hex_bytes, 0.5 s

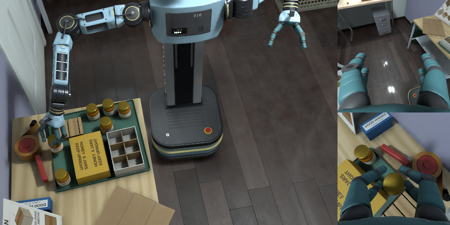R -545 1634 942, -29 82 -50, -86 0 51, 25, tips 19 -22 130, 19 19 130, -19 30 132, -19 -31 132. L 433 1362 1208, -10 57 -81, -99 4 16, 112, tips 19 66 131, 19 -66 131, -19 -66 131, -19 66 131. Base. Camera 2547, -2 84 55, 100 3 0

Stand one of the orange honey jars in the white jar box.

8343E55DF98C7FE5C6B628008008008008008008007B07EA80084B7EA7FD7FF7FB800800800000800800800800800800800800800800800800800800800
